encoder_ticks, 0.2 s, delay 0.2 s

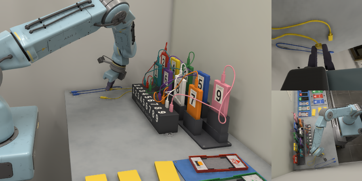R joints -15 64 43 81 -38 59 75, 476 425 844, -29 23 -93, -59 -81 -1, 14. Torso joints 522. Base. Camera 254 -732 1212, 27 91 -31, 96 -27 3
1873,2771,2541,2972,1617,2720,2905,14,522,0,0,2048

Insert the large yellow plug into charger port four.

1830,2669,2456,3035,1527,2715,2920,0,522,0,0,2048
